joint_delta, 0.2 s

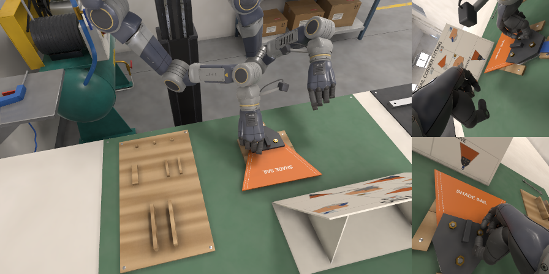R joints -70 40 25 73 -43 -85 58, 447 171 10, 0 14 -99, 97 -24 -4, 8, tips 17 30 107, 18 63 107, 6 44 74, -10 40 66, -21 39 59. L joints 92 21 -48 120 55 -90 -55, 400 376 95, 34 17 -93, -83 52 -21, 9, tips 18 -30 106, 18 -64 108, 6 -43 74, -10 -40 66, -21 -39 60. Torso joints 626. Base. Camera 909 -79 699, -61 11 -78, 22 98 -3

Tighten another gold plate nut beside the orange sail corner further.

R540429485590667596225501t499499500i500501501m500500500r500500500l500500500 L500498499501496502498501t500500500i500500500m500500500r500500500l500500499 B500500500
